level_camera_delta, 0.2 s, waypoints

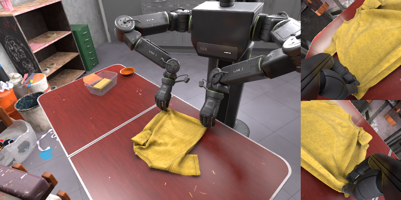R 13 595 708, 0 100 0, -59 0 -81, 0, tips 14 36 104, 18 46 105, 3 42 106, -11 41 102, -24 42 93. L 173 597 592, 0 100 0, 59 0 81, 0, tips 11 -37 104, 18 -43 106, 2 -44 107, -11 -41 103, -24 -42 93. Base. Camera 619, -6 60 80, 99 10 0

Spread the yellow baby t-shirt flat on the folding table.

R501504501500500500528t498480500i500516500m501520500r499521501l501520500 L502504501500500500527t502522501i500482500m501483499r499481500l500479500
